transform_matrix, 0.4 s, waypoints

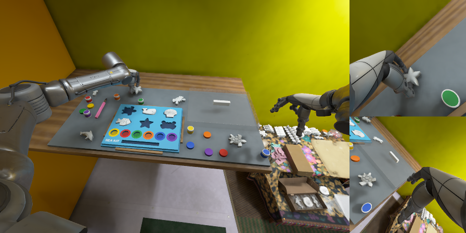R 618 -268 138, 2 1 -100, 88 48 2, 104, tips 9 -10 133, 26 112 135, 6 113 135, -11 43 71. L 774 427 40, 0 1 -100, -100 -1 0, 16, tips 16 -27 123, 18 -71 124, 7 -47 73, -11 -44 65. Base. Head 15 46. Camera 116 21 574, 68 18 -71, 26 -96 0
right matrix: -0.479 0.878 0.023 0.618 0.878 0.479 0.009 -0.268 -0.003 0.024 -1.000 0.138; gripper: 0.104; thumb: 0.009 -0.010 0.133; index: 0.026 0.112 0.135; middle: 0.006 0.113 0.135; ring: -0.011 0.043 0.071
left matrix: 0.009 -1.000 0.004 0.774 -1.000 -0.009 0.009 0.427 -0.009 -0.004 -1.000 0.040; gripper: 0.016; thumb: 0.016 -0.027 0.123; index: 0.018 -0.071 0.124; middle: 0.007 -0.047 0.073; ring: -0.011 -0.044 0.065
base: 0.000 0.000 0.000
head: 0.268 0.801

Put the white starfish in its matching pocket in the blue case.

right matrix: -0.479 0.878 0.024 0.618 0.878 0.479 0.009 -0.269 -0.003 0.025 -1.000 0.139; middle: 0.007 0.113 0.135
left matrix: -0.244 -0.970 0.001 0.700 -0.970 0.244 0.003 0.377 -0.003 -0.001 -1.000 0.062; gripper: 0.001; thumb: 0.017 -0.038 0.120; index: 0.020 -0.059 0.119; middle: 0.007 -0.047 0.069; ring: -0.011 -0.045 0.061
